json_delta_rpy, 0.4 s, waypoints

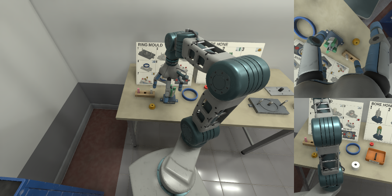R 457 -110 165, 0 0 -100, 44 90 0, 127, tips 0 -74 163, 103 0 153, 0 72 164, -104 0 153. Camera 14 141 653, 62 -18 -77, -28 -96 0

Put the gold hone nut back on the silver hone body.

{"arm": {"position": {"x": -0.6, "y": -1.2, "z": 0.1}, "rotation": {"roll": 0.1, "pitch": 0.3, "yaw": 0.7}, "grip": 1.00, "thumb": {"thumb_x": 0.0, "thumb_y": -18.6, "thumb_z": -5.5}, "index": {"index_x": -10.0, "index_y": 0.0, "index_z": 4.8}, "middle": {"middle_x": 0.0, "middle_y": 22.0, "middle_z": -6.4}, "ring": {"ring_x": 9.7, "ring_y": 0.0, "ring_z": 4.9}}}
